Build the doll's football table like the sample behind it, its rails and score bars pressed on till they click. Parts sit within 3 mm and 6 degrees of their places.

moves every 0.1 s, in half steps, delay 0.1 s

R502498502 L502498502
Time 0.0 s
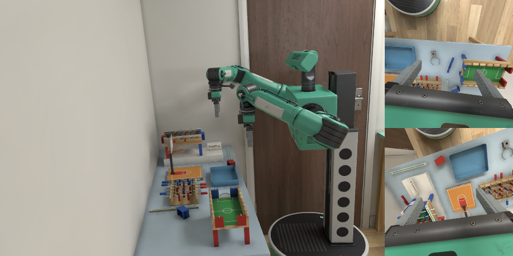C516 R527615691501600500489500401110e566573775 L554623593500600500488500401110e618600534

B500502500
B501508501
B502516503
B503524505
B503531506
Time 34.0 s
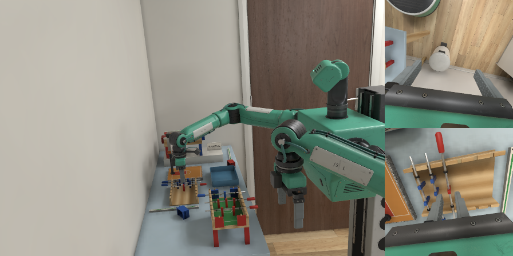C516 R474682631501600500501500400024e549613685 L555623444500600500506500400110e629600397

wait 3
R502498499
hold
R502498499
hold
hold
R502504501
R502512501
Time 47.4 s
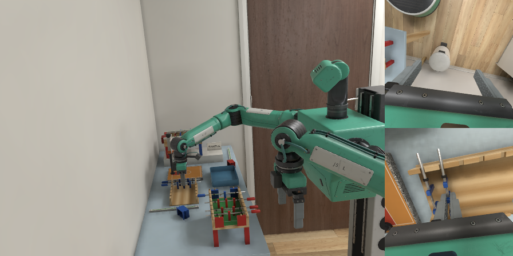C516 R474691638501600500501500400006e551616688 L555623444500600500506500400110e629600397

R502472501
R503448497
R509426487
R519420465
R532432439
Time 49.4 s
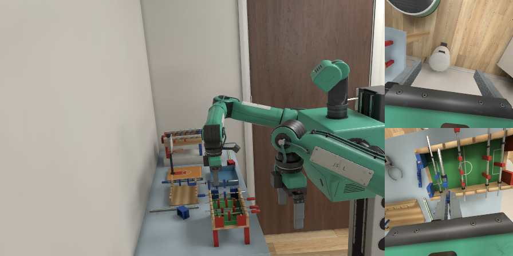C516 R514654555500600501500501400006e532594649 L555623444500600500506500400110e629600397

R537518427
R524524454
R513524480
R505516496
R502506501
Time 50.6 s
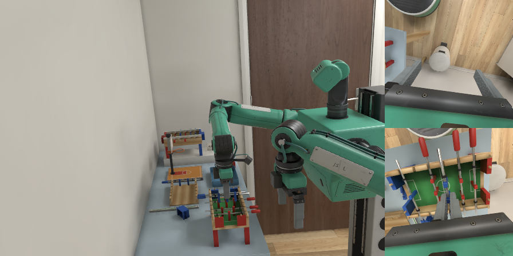C516 R521660540501600500501500400006e528596633 L555623444500600500506500400110e629600397

hold
hold
R502506501
R502516501
R501530502
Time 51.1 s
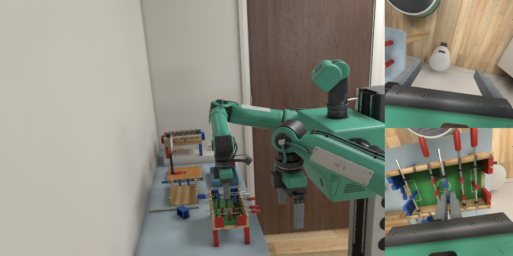C516 R521662541500600500501500400006e528596634 L555623444500600500506500400110e629600397

R501538502
R501536502
R502528501
R502520501
R502512501
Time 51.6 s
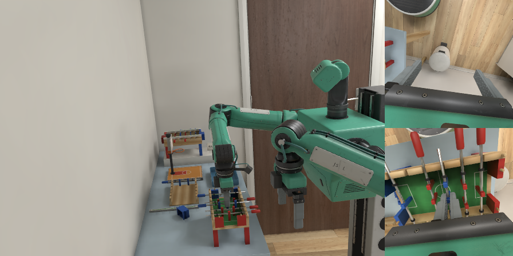C516 R521670540501600500501500400006e527601633 L555623444500600500506500400110e629600397

R501504502
hold
hold
R501502502500500500518
hold
hold
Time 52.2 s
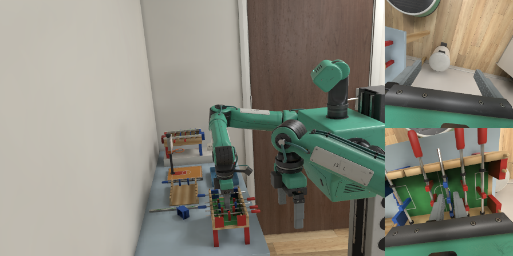C516 R521672540501600500501500400025e527602633 L555623444500600500506500400110e629600397

hold
R503486503
R502470501
R500448506
R496428514
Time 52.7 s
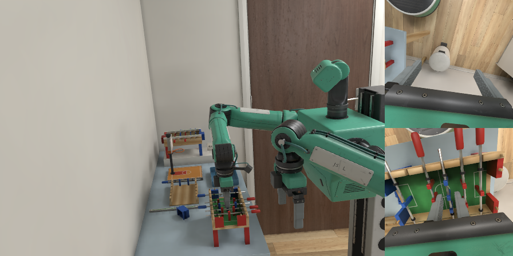C516 R521668540501600500501500400024e527601633 L555623444500600500506500400110e629600397

R487428535e513464530
R474448562e516476556
R462472584e519492572
R452488601
R450496608
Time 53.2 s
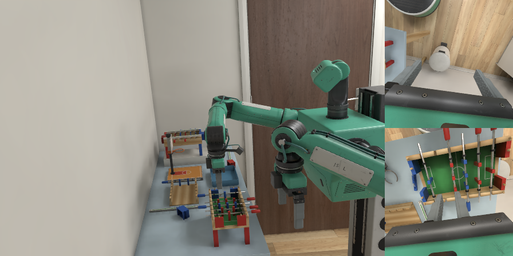C516 R514655555501600500500500400024e531594645 L555623444500600500506500400110e629600397

R448500609
R450502608
R450508608e533510570
R448514609
R447520607
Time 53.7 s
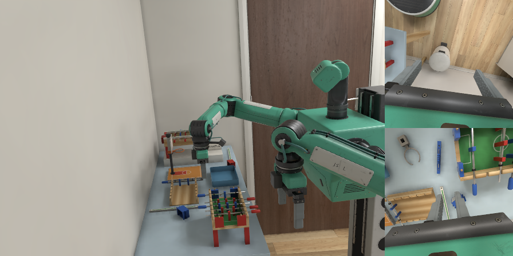C516 R499656584501600500501500400024e539597667 L555623444500600500506500400110e629600397

R451528604
R449530606500500500500
R449530606
R449530606e521514531
R451530604502500499500
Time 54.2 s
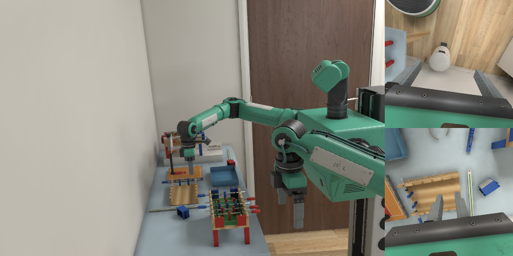C516 R485664612501600499501499400024e547604682 L555623444500600500506500400110e629600397

R451528606
R453530603
R452530599
R458536585
R469542565
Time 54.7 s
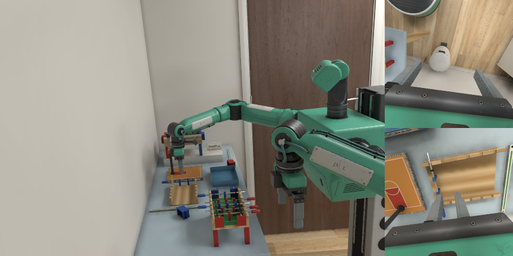C516 R472673640502600500501500400024e551609687 L555623444500600500506500400110e629600397

R484542538
R494534516
R501522504
hold
hold
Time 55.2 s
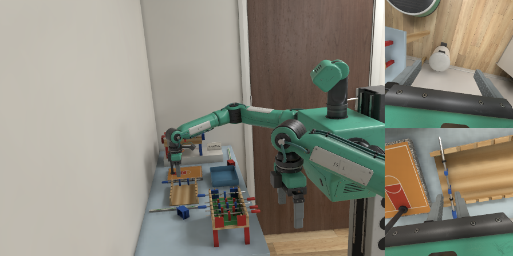C516 R468682647501600500501500400024e551613688 L555623444500600500506500400110e629600397

hold
hold
R502498499
R501498498
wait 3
R502504499
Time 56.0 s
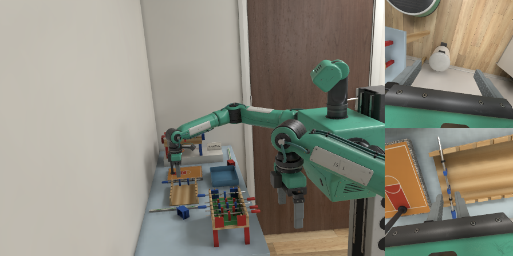C516 R468682647501600500501500400024e551613688 L555623444500600500506500400110e629600397

R502512499
R501524502
R501532502499500502500
R500532500
R502528501e496506495
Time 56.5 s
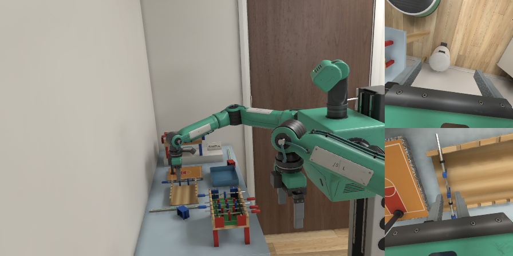C516 R468687646500600500501500400024e551616687 L555623444500600500506500400110e629600397

R502518501
R502508499
R502504499
hold
hold
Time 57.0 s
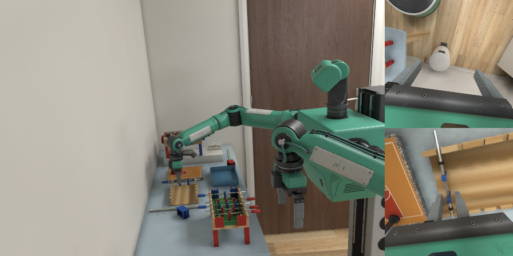C516 R468691647500600500501500400024e551617687 L555623444500600500506500400110e629600397

hold
R502498499500500500476
hold
hold
R501498502
R501488502
